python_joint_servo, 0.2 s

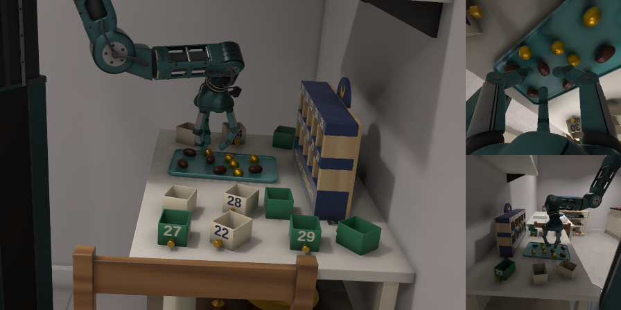R joints -46 14 79 40 -96 88, 288 319 58, 0 0 -100, 78 -62 0, 38, tips 0 -27 152, 23 13 152, -23 14 152. Torso joints 845. Base. Camera 1025 -971 583, -43 83 -35, 87 48 7
arm.servo_j([-0.807, 0.248, 1.387, 0.701, -1.682, 1.539])
arm.gripper.move(0.038)
arm.move_thumb(0.000, -0.027, 0.152)
arm.move_index(0.023, 0.013, 0.152)
arm.move_middle(-0.023, 0.014, 0.152)
torso.move(0.845)
base.move(0.000, 0.000, 0.000)

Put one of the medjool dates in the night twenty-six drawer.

arm.servo_j([-0.809, 0.243, 1.305, 0.698, -1.592, 1.512])
arm.move_thumb(0.000, -0.027, 0.153)
arm.move_index(0.024, 0.013, 0.152)
arm.move_middle(-0.024, 0.014, 0.152)
